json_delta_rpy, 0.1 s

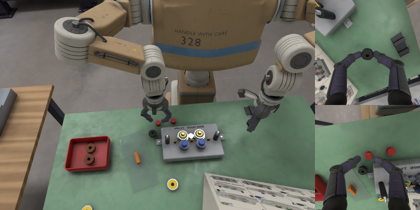R 299 -189 37, 0 0 -100, 8 100 0, 32, tips 0 -25 146, 0 24 146. L 341 153 88, 0 0 -100, -88 48 0, 25, tips 0 21 146, 0 -21 147. Base. Camera 702 -147 731, -56 -5 -82, -3 100 -5

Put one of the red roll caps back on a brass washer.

{"right": {"position": {"x": 0.0, "y": 0.4, "z": -3.1}, "grip": 0.26}, "left": {"grip": 0.08}}
